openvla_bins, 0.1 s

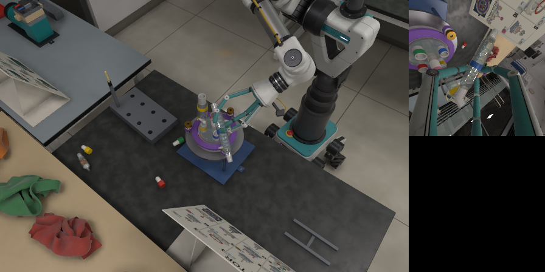R 50 -35 1018, -76 55 34, -43 -4 -90, 33, tips 0 -32 201, 17 7 199, -16 8 200. Base. Camera 1130, -2 -57 -82

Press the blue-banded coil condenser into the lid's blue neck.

128 123 128 151 103 125 42 128 128 128 128 128 128 128 128 128 128 128 128
